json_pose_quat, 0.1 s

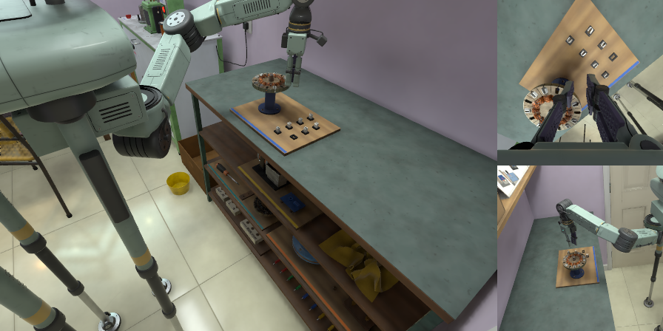R 733 -14 173, -1 0 -100, -78 -63 0, 22. Base. Camera 103 -601 545, 45 59 -67, 80 -60 0
{"arm": {"position": [0.733, -0.014, 0.173], "rotation": [0.000, 0.902, -0.432, -0.003], "gripper": 0.022}, "base": [0.000, 0.000, 0.000]}

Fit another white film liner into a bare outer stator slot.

{"arm": {"position": [0.751, -0.051, 0.157], "rotation": [0.001, 0.845, -0.535, 0.001]}}
